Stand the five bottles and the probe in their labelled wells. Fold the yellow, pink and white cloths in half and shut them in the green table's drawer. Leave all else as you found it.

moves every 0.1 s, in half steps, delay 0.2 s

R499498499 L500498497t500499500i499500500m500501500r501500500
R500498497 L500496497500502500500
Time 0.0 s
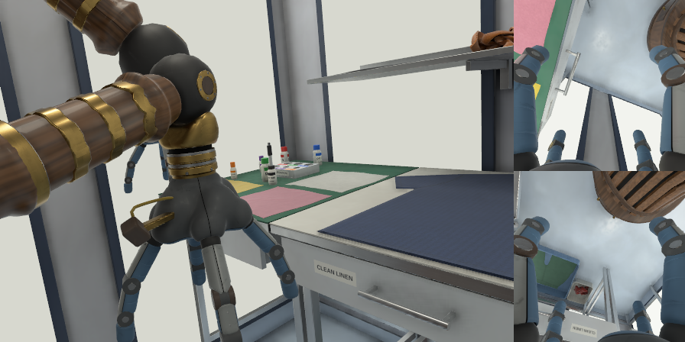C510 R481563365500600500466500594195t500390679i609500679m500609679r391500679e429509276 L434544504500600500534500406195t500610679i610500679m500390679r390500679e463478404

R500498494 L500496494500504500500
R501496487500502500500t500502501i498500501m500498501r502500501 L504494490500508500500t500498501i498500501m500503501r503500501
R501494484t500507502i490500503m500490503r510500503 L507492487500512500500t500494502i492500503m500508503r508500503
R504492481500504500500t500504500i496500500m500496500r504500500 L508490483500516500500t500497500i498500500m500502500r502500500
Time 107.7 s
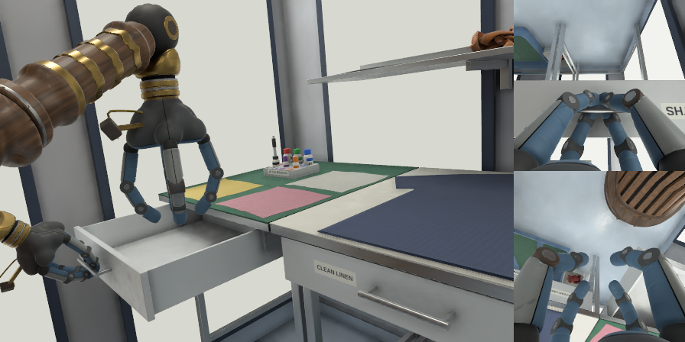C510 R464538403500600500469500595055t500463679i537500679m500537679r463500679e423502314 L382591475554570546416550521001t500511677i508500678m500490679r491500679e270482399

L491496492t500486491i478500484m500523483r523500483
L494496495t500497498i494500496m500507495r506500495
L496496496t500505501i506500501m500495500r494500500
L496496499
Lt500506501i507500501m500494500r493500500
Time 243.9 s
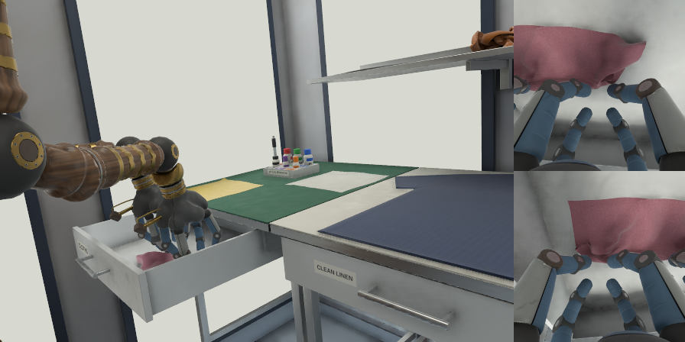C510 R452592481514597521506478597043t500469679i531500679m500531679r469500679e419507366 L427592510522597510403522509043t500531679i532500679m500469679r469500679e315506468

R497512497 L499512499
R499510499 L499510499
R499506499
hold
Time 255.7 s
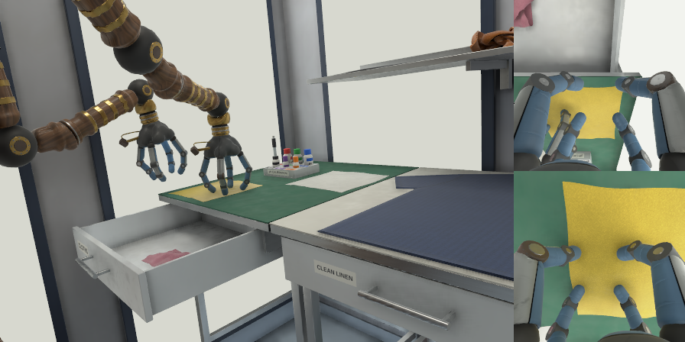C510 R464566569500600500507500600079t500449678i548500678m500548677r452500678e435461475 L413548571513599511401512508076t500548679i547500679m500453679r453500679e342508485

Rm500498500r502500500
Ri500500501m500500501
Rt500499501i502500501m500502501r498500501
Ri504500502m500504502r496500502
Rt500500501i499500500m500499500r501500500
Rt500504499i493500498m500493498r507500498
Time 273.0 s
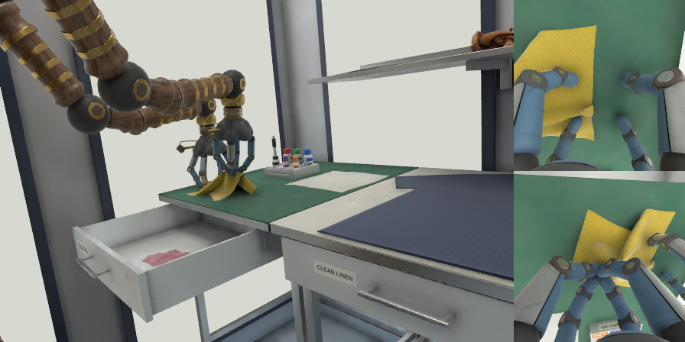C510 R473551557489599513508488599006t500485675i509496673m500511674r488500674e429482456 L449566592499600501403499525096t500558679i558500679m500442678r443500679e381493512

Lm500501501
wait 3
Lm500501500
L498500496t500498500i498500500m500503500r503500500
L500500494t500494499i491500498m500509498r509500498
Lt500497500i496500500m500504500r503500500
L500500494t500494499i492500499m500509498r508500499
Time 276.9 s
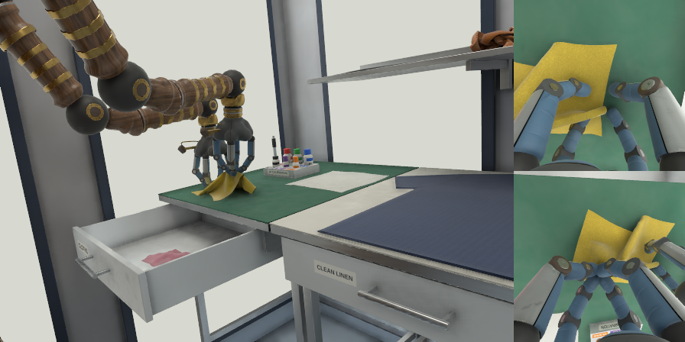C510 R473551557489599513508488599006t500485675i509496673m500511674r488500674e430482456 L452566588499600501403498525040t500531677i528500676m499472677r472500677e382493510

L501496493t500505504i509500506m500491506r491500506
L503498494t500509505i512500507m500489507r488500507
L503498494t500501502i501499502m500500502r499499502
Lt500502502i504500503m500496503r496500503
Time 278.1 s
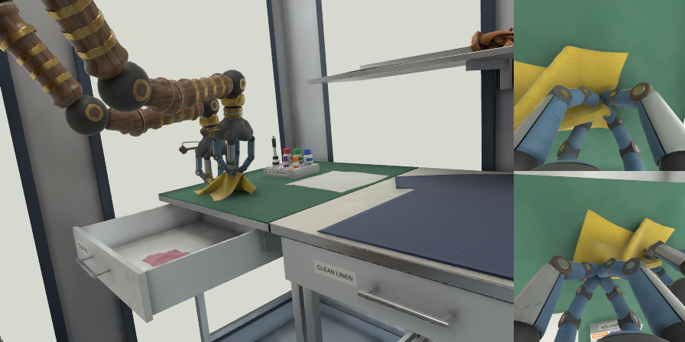C510 R473551557489599513508488599006t500485675i509496673m500511674r488500674e429482456 L453566586499600501403498525006t500515674i512502672m499489672r490500671e382494509

Li480498487
Lt500488493m501520487
hold
L501498496r518499488
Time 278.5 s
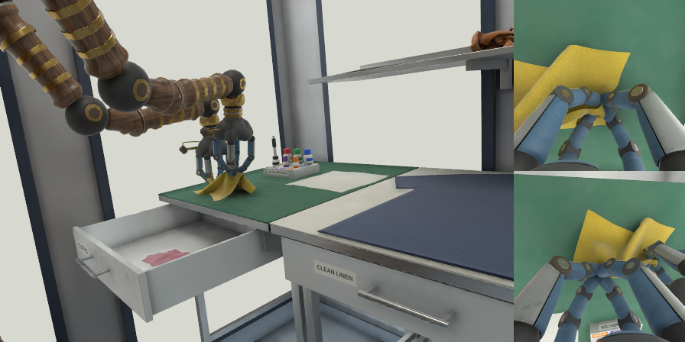C510 R473551557489599513508488599006t500485675i509496673m500511674r488500674e429482456 L453566585499600501403498525005t500515674i512502673m499490673r491501672e381494509

Lt500487492i479498486
L501498496
Lm501520486
hold
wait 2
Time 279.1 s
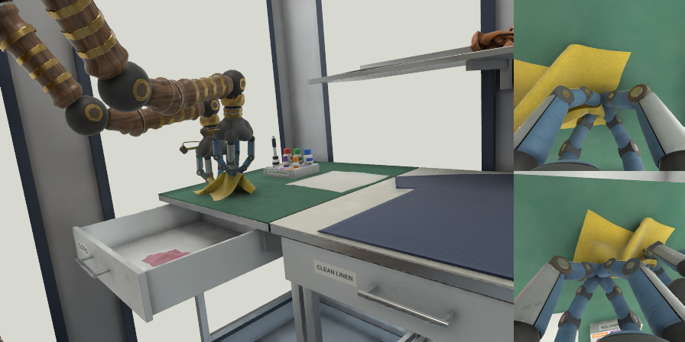C510 R473551557489599513508488599006t500485675i509496673m500511674r488500674e429482456 L453566585499600501403498525005t500515674i512502673m499490673r491501672e382494509

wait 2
R500500497 L500494497500498500500
R500502497 L500492497499498499500
R501506496 L500486497497498497500
R501510496499500499500 L499480499497498497500
R501514496 L499476499496498496500
R500514497499500499500 L496472499494496495500
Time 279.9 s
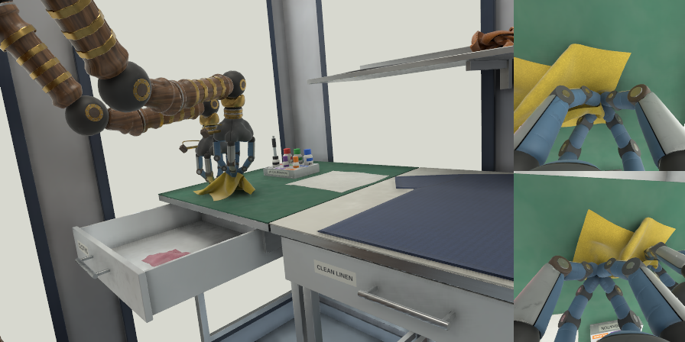C510 R473552557489599513508488599006t500485675i509496673m500511674r488500674e430482456 L454564585500600500403500524005t500514674i512502673m499490673r491501672e382494509

R500516494499500499500 L497472500494496495500
R501514496497500497500 L499472499496496496500
R503516494 L499472499496496496500e513492504
R501516496500500497500 L497472497493496496500
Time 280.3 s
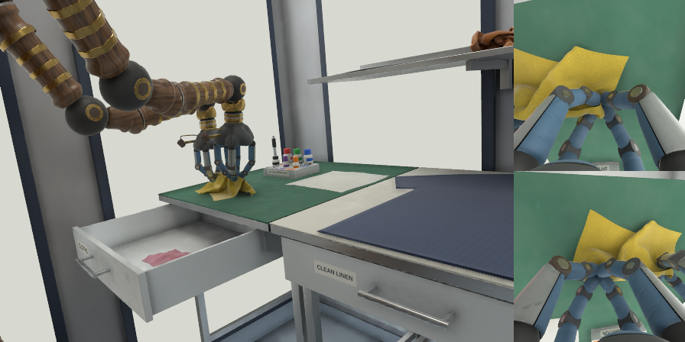C510 R474556557490599511508490599006t500485675i509496673m500511674r488500674e430481457 L453559585504600496402504521005t500514674i512502673m499490673r491501672e381494509

R500514494 L498476496493498496500
R500512494499500499500 L499480499496498496500
R501508496 L499484499497498497500
L499488499
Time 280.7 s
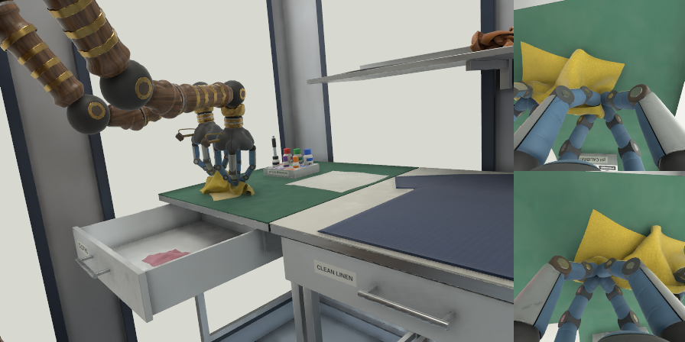C510 R474560556492599510507491599006t500485675i509496673m500511674r488500674e431481457 L453554585507599492402508519005t500514674i512502673m499490673r491501672e382493510

R500500497
hold
hold
hold
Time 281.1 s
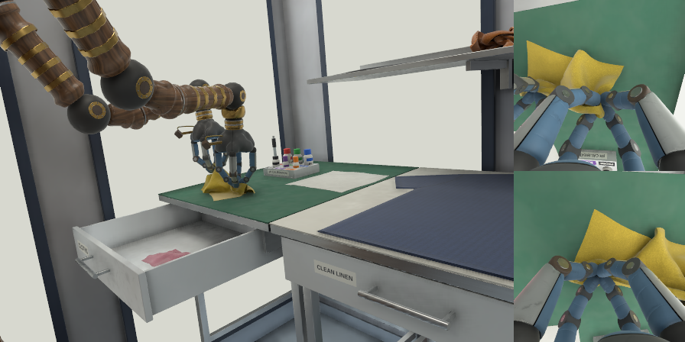C510 R474561556492599509507491599006t500485675i509496673m500511674r488500674e431481457 L453552585508599491402509518005t500514674i512502673m499490673r491501672e382493510

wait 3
Rt500513492i483504488m500480486r520500486
Rt500509495i487504492m500484490r516500490
Rt500508496i489504494m500486492r513500492
R501496496t500505498i494504497m500492496r508500496
Rt500497501i506504502m500503501r497500501
R501496496t500492503i513503505m500511504r489500504
R500496494i513503505
R500496494t500492502i513501504m500512503r488500503
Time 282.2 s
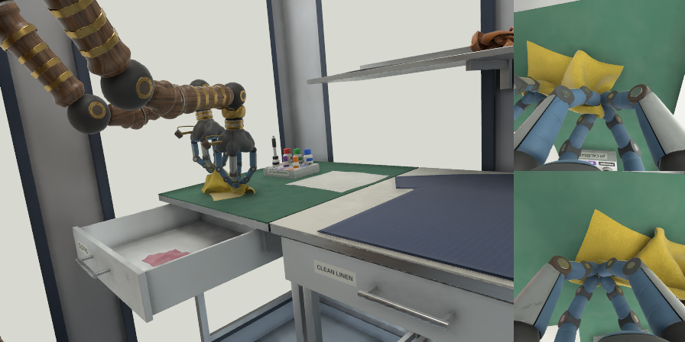C510 R474560556492599509507491599014t500482677i515499676m500516676r484500676e431481457 L453552585508599491402509518005t500514674i512502673m499490673r491501672e382493510

R501494496t500497501i505500501m500505501r495500501
Rt500494500i506500500m500506500r494500500
R501494496t500498500i502500500m500502500r498500500
R503494494t500494500i506500500m500506500r494500500
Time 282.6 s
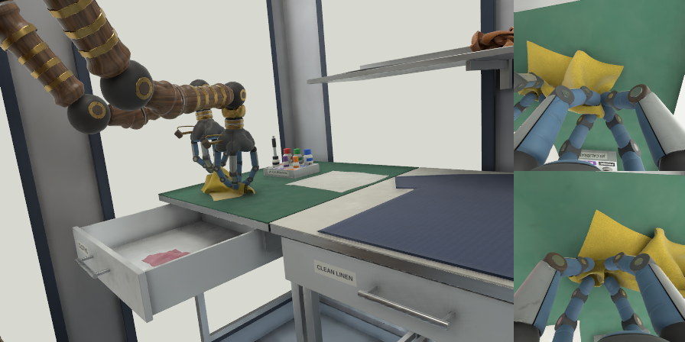C510 R475560556492599509507491599032t500474679i526500679m500526679r474500679e431481457 L453552585508599491402509518005t500514674i512502673m499490673r491501672e382493510

R503494494t500498500i503500500m500503500r497500500
R503494494t500494500i506500500m500506500r494500500
R503492491499500499500t500498500i503500500m500503500r497500500
R504490490t500494500i506500500m500506500r494500500
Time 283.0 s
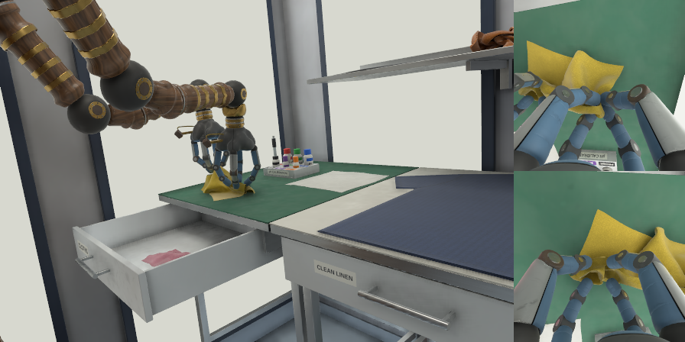C510 R475559555492599509507491599042t500469679i531500679m500531679r469500679e431482456 L453552585508599491402509518005t500514674i512502673m499490673r491501672e382493510

R505488491t500498500i503500500m500503500r497500500
R507488490t500494500i506500500m500506500r494500500
R507488490t500498500i503500500m500503500r497500500
R507490490t500494500i506500500m500506500r494500500
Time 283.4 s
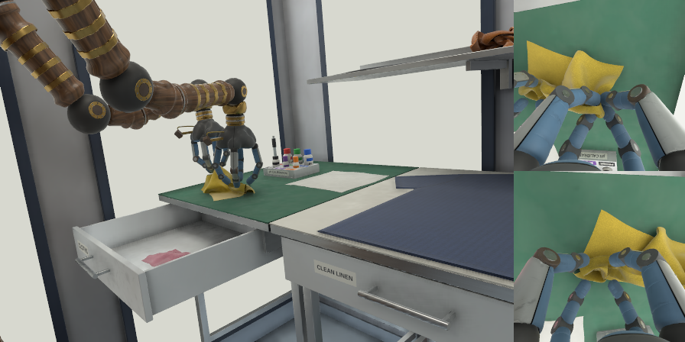C510 R476557554493599509507492599053t500464679i536500679m500536679r464500679e431482455 L453552585508599491402509518005t500514674i512502673m499490673r491501672e382493510

R505488491499500499500t500498500i503500500m500503500r497500500
R504488490t500494500i506500500m500506500r494500500
R504488490t500497500i503500500m500503500r497500500
R507492490t500494500i505500500m500506500r494500500
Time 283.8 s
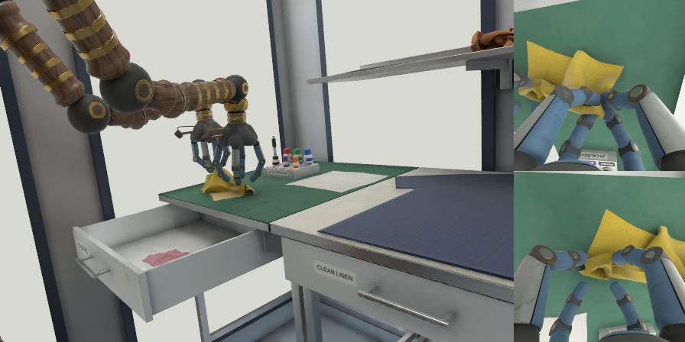C510 R478555552493599508507492599063t500459679i542500679m500541679r459500679e431483455 L453552585508599491402509518005t500514674i512502673m499490673r491501672e382493510

R505492491t500498500i503500500m500503500r497500500
R504494493t500497500i504500500m500504500r496500500
Rm500502500
hold
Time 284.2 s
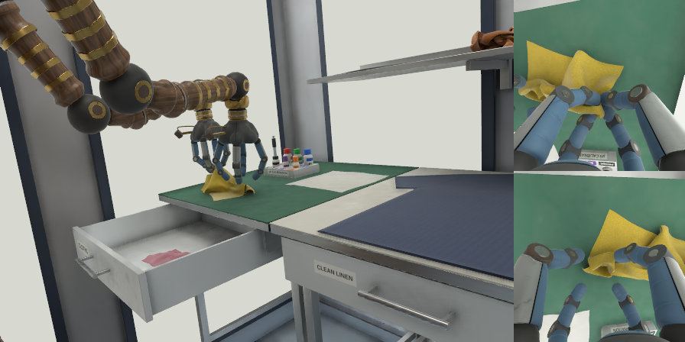C510 R479553551493599508507492599073t500454679i546500679m500546679r454500679e431484454 L453552585508599491402509518005t500514674i512502673m499490673r491501672e382493510

R498496496
hold
R500498497
Rt500499500i501500500m500501500
R501498496499500499500
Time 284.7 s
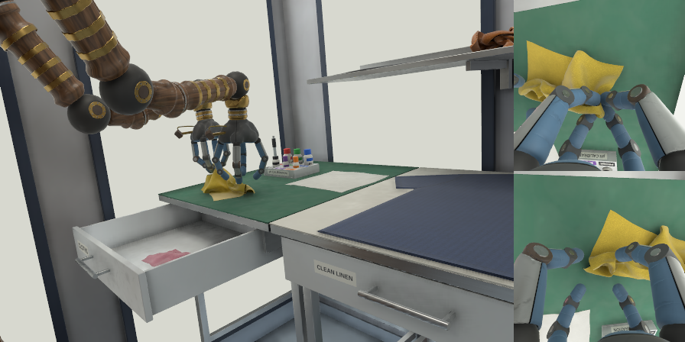C510 R479553551493599508507492599075t500453679i548500679m500548679r452500679e431484454 L453552585508599491402509518005t500514674i512502673m499490673r491501672e382493510

R501498493t500497500i502500500m500503500r498500500
R503498491499500499500i502500500
R504498487496498499500t500498500i502500500r497500500
R506498484494496497500t500497500i503500500m500503500r496500500
R508498483494496497500
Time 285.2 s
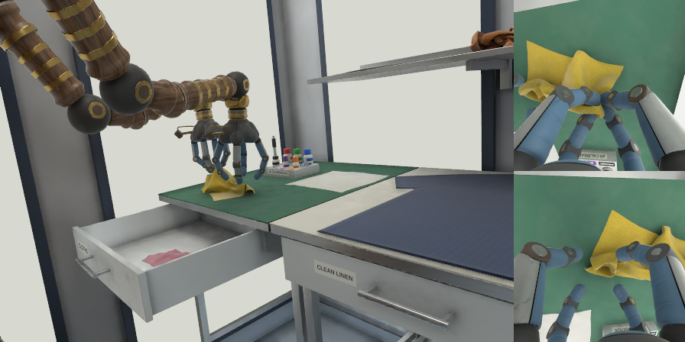C510 R480553550494600507507494600081t500450679i550500679m500550679r450500679e431484454 L453552585508599491402509518005t500514674i512502673m499490673r491501672e382493510

R508498483494498497500t500495500i505500500m500505500r495500500
R508498483494498497500t500498500i503500500m500502500r498500500
R508500483494496497500t500495500i505500500m500505500r495500500
R508500483494496497500t500498500i503500500m500503500r498500500
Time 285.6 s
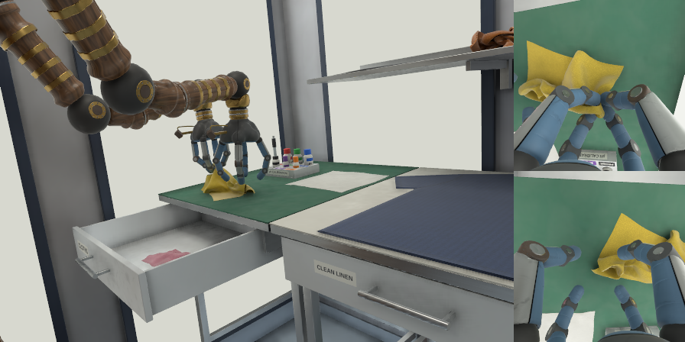C510 R481553546496600502504498600089t500445679i554500679m500554679r446500679e432484454 L453552585508599491402509518005t500514674i512502673m499490673r491501672e382493510

R508498483494498497500t500494500i506500500m500506500r494500500
R506498484494498497500t500498500i502500500m500502500r498500500
R506498484494496497500t500494500i506500500m500506500r494500500
R508498483494496497500t500498500i502500500m500503500r497500500
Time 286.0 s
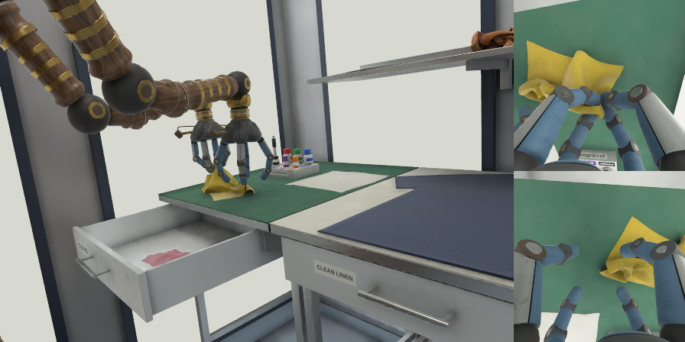C510 R483553543498600497502503600099t500441679i559500679m500559679r441500679e433484453 L453552585508599491402509518005t500514674i512502673m499490673r491501672e382493510

R508502483494498497500t500495500i506500500m500506500r494500500
R505506486494498497500t500498500i503500500m500502500r497500500
R504514487t500496500i505500500m500504500r496500500
R502522489499498499500t500497500m500503500
